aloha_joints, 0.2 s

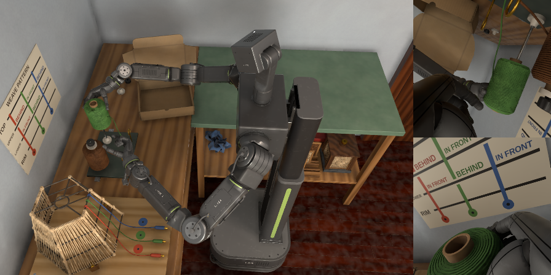R joints 61 23 -36 55 88 -49 28, 726 -107 233, 2 90 -43, 100 -4 -3, 81, tips 12 -11 103, 17 87 105, 3 83 106, -11 81 102, -23 81 89. L joints 39 37 -48 97 -53 13 -7, 625 62 226, 90 -30 31, 22 94 26, 38, tips 12 -5 105, 12 -74 106, 5 -36 63, -8 -34 55, -18 -33 50. Torso joints 711. Base. Camera 182 884 1358, 4 -61 -79, -100 -7 0
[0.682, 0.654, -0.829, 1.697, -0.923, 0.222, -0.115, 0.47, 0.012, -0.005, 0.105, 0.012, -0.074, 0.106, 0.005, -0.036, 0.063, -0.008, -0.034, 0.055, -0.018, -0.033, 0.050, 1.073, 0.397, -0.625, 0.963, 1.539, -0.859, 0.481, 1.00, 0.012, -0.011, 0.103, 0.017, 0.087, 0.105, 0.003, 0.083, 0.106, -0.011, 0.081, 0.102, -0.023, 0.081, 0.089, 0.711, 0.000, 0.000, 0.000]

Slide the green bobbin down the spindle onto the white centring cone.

[0.681, 0.655, -0.829, 1.698, -0.923, 0.222, -0.115, 0.47, 0.012, -0.005, 0.105, 0.012, -0.074, 0.106, 0.006, -0.036, 0.062, -0.009, -0.034, 0.055, -0.018, -0.033, 0.050, 1.007, 0.361, -0.595, 0.889, 1.574, -0.823, 0.345, 0.85, 0.014, 0.006, 0.106, 0.017, 0.076, 0.108, 0.004, 0.073, 0.105, -0.011, 0.077, 0.103, -0.023, 0.081, 0.089, 0.711, 0.000, 0.000, 0.000]
